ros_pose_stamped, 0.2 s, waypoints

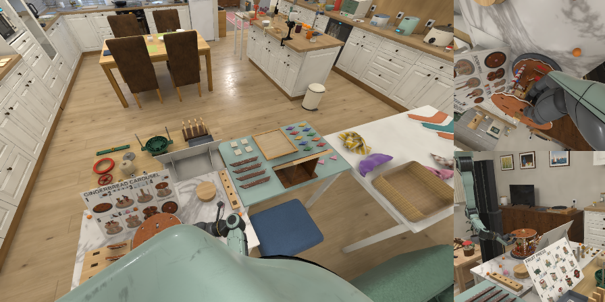R 40 372 191, -85 49 20, -19 7 -98, 3, tips 20 52 147, 30 74 149, 8 75 148, -14 52 67. Base. Head 54 50. Camera 76 62 1038, 38 52 -77, 81 -59 0
pose: {position: {x: 0.0397, y: 0.3722, z: 0.1906}, orientation: {x: -0.553, y: -0.307, z: 0.397, w: 0.665}}
gripper: {position: 0.0034}
thumb: {thumb_x: 0.0198, thumb_y: 0.0519, thumb_z: 0.1469}
index: {index_x: 0.0300, index_y: 0.0742, index_z: 0.1490}
middle: {middle_x: 0.0080, middle_y: 0.0747, middle_z: 0.1478}
ring: {ring_x: -0.0137, ring_y: 0.0516, ring_z: 0.0669}
base: {forward: 0.0000, left: 0.0000, turn_left: 0.000}
head: {pan: 0.938, tilt: 0.873}

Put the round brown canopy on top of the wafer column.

pose: {position: {x: 0.0411, y: 0.3724, z: 0.1886}, orientation: {x: -0.549, y: -0.308, z: 0.398, w: 0.667}}
gripper: {position: 0.0000}
thumb: {thumb_x: 0.0264, thumb_y: 0.0827, thumb_z: 0.1302}
index: {index_x: 0.0281, index_y: 0.0598, index_z: 0.1440}
middle: {middle_x: 0.0073, middle_y: 0.0635, middle_z: 0.1437}
ring: {ring_x: -0.0137, ring_y: 0.0516, ring_z: 0.0668}
base: {forward: 0.0001, left: 0.0000, turn_left: 0.000}
